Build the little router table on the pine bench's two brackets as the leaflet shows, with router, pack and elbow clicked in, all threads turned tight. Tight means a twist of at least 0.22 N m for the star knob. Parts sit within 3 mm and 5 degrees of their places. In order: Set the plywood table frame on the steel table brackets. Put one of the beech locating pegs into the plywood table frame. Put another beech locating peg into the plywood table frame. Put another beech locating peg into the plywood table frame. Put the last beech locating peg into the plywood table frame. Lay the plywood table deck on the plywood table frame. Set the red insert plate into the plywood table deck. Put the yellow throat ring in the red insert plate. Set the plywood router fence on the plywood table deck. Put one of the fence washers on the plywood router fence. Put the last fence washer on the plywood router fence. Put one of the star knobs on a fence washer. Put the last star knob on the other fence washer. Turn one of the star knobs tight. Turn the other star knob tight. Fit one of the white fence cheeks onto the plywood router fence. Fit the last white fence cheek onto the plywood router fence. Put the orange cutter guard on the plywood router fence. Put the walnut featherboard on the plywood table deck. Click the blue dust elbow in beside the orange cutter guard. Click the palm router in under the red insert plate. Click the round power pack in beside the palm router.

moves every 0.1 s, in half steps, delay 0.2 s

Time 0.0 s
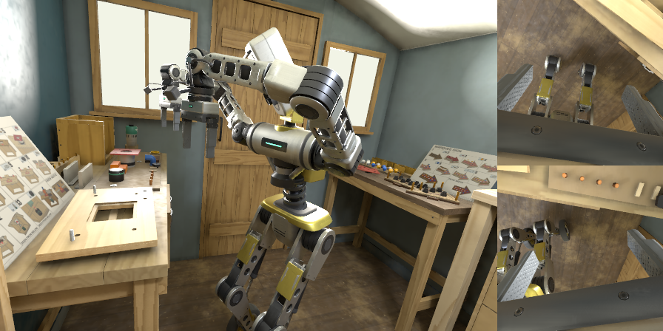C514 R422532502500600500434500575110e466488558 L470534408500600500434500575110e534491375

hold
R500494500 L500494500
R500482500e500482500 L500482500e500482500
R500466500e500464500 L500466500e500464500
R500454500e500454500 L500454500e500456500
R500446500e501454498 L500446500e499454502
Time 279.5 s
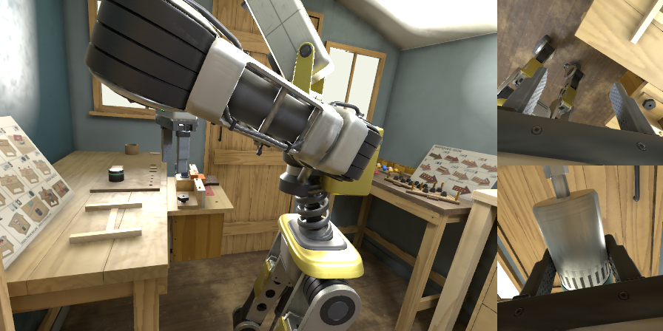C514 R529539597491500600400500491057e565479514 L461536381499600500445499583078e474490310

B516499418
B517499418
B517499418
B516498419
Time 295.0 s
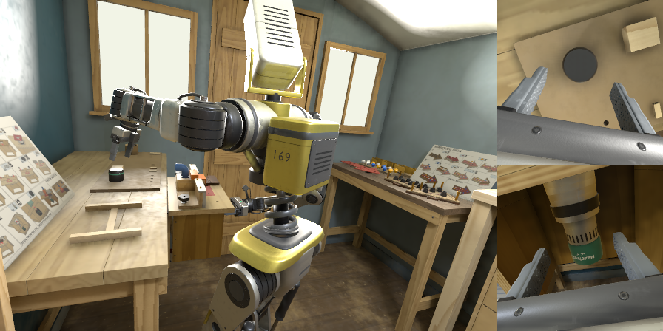C514 R476615498409502459459500591079e576579482 L374569489474596504520501598078e419510421

hold
hold
R496490499518494496497 L494526500
R494482498537486491500 L490552499
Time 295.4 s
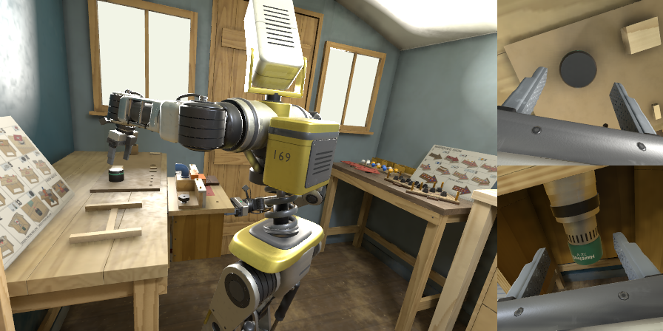C514 R476615498409502459459500591079e576579482 L374569489475597506520499598078e418511421

R498488495547480486500e524470548 L491560501498500499500
R506500489553476482500 L493550502
R515514488557472482500 L497530501
R520522490558470480500 L500510500500500500460
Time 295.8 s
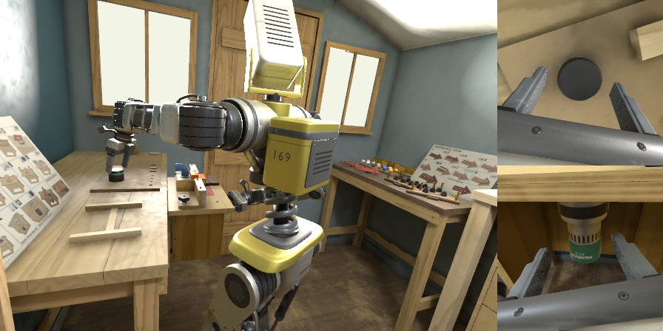C514 R476613497417525451446476581076e580574491 L372580489475597505520500598078e421518424

R525528494556468479500 L500500500502500501460
R530532498554468478500 L500498500500500500460
R534536505554468478500 L498498499500500500490
R538538513553466480500 L502498501500500500490
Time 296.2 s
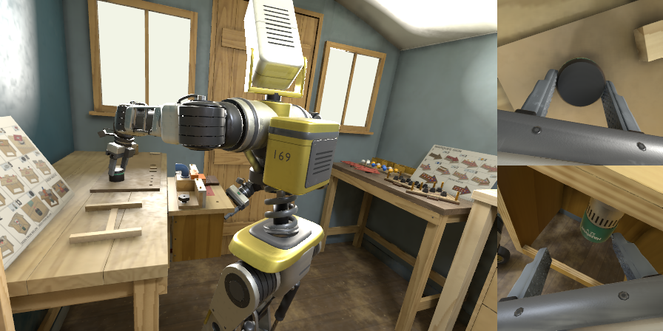C514 R481619495435558451425458551076e583566501 L372581489475597505520500598054e421518424

R539536522553466480500 L500498500499500502490
R536534529555466481500 L498496499
R536530538555464481500 L499482502500500500500
R533524545555464481500 L504468501503498497500
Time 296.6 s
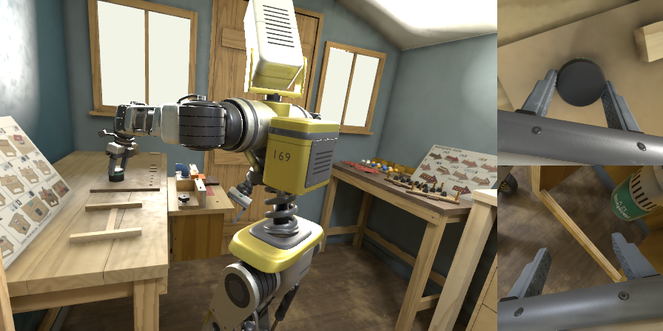C514 R489627500456584467410458512076e582561507 L372581489474596505520501598054e421518424

R531518551553464482500 L521460505512496485500
R528514554553464482500 L542458508522492474500e464474456
R523508556553462482500 L568456513530490462500e458480439
R520500560554462485500 L592458517536488455500e456494426
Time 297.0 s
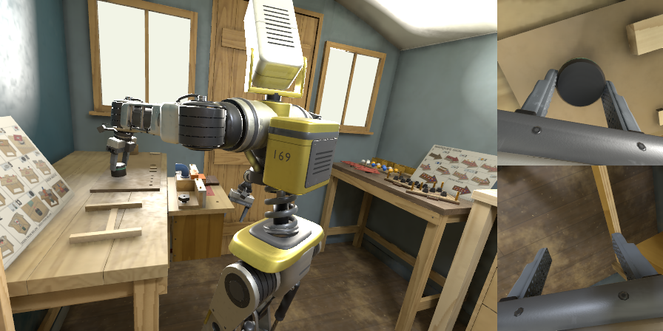C514 R496631510474596494408474472076e580559510 L377574490484598512516490598054e417514419

R515492562553462487500 L605462519538486452500e462510426
R508484562551460486500 L611462517540486452500e466520425
R501476559551460486500 L611466517540488452500e475532426
R496468556553460487500 L611466515540488450500e482540430
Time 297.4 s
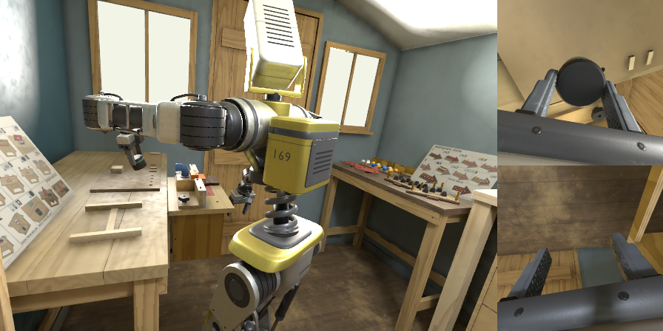C514 R499630524482595526419501441076e578557513 L398565494513591539499461592054e409515403

R491460552553460487500 L612466513538486450500
R486454548553460488500 L611466510538486452500
R481448542552460490500 L609468508540486452500
R478444535552460490500 L609470503542486453500
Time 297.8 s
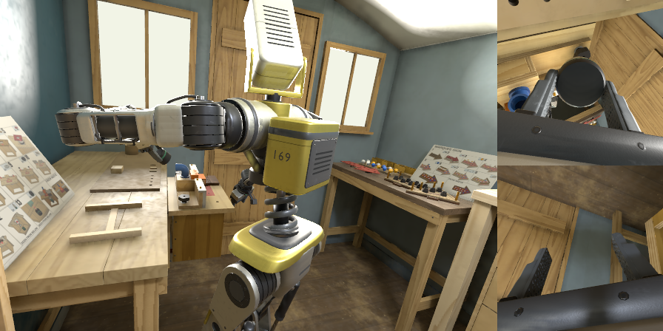C514 R497621535479581555442535427076e577556515 L421558497537567564473442577054e406524390

R473436523552458490500 L607470496542486453500
R471430511551458492500 L604472491539486454500e517562457
R468426502551458494500 L597478482538486456500e522562461
R467424493553458495500 L588482473537488460500e530570462
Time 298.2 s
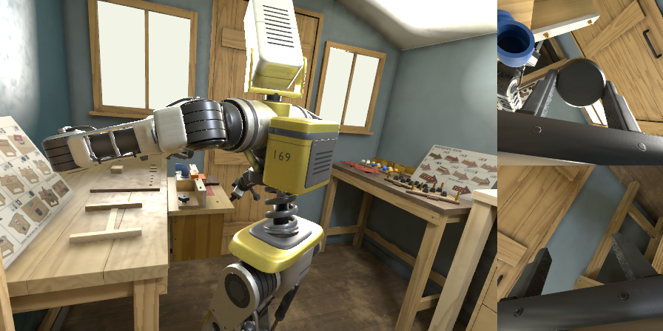C514 R492608540463557573468566432076e578552517 L444552496546530584444437553054e408537379

R467422480552458497500 L564490467529490470500
R466422469551458499500 L541494466522492480500
R467422459553458499500 L520498477512496489500
R469422449552458501500 L506500494506498496500
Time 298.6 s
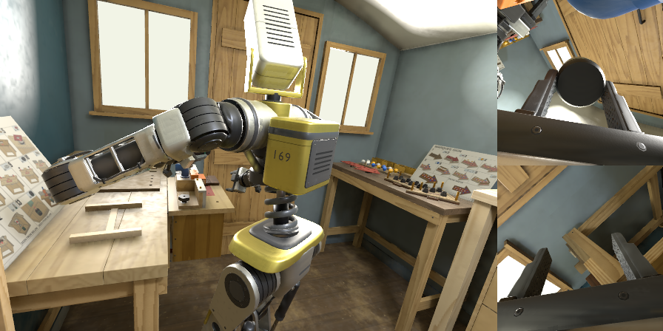C514 R485591536441530575489589456076e581549518 L458550490542501591426442535054e415551371

R472424440552458503500
R475428430553458506500
R479430419552458507500
R482434411552458509500
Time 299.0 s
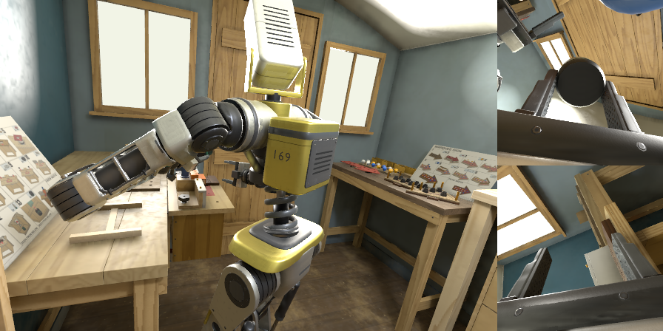C514 R478575524419501559496600492076e583545519 L459550489541498591425443532054e417555369

R485440408552458514500
R488444407551460518500 L500498500
R486450413550462519500
R480456421547464523500
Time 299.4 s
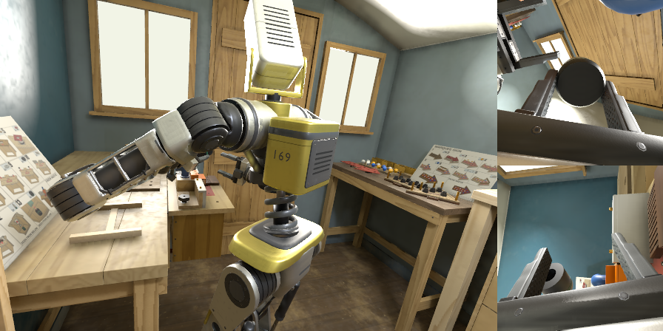C514 R475562504407477527484595527076e584544519 L459550489541498591425443533054e417555369

R476466441538470519500
R475474462528478516500
R485484482516488510500
R495494496505496504500
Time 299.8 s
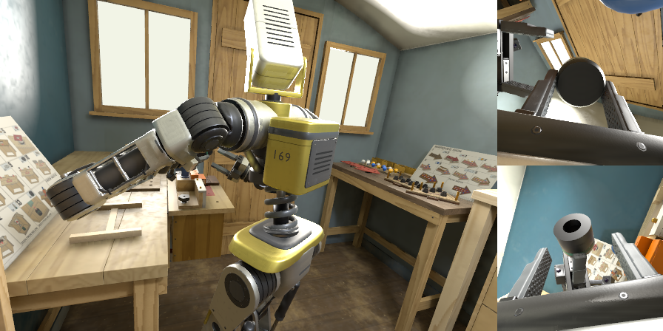C514 R470554490409459496462579548076e580546520 L459550489541498591425443533054e417554369

R500500500
R500500500
R496498501
R480490502500498500500
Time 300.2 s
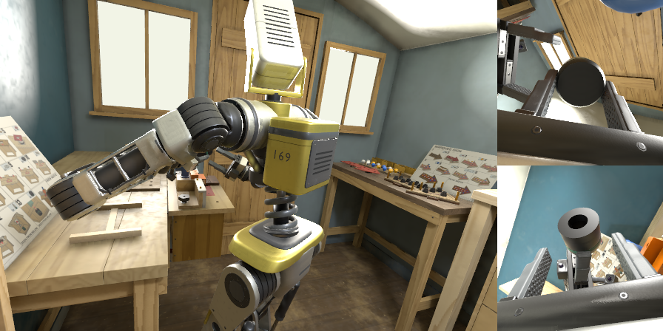C514 R470553490409458495461578549076e579546520 L459550489541498591425443533054e417554369

R463484502e472508507
R460482501e468510506
R462484500e472512503
R466484499498500499500e474512502
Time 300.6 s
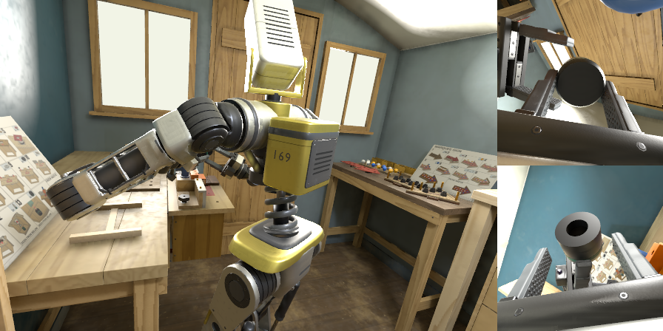C514 R462550491409458494461578548076e575548521 L459550489541498591425443533054e417554369

R468486500
R481490500
hold
R501500498
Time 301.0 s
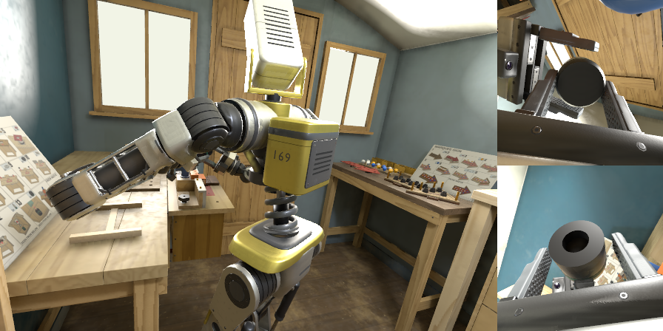C514 R457548491409458494461579548076e570550522 L459550489541498591425443533054e417554369

R501500498500500500460
R500500500500500500460
R500500500500500500460
R500500500500500500490
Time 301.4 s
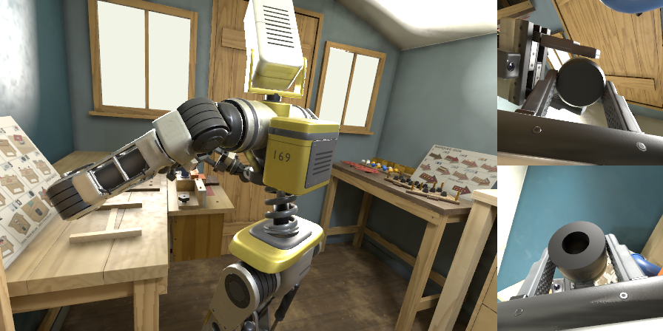C514 R457548490409458494461579548055e570550522 L459550489541498591425443533054e417554369

R500500500500500500490
R500500500500500500490
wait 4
L501500498500500500516
hold
L500500500
hold
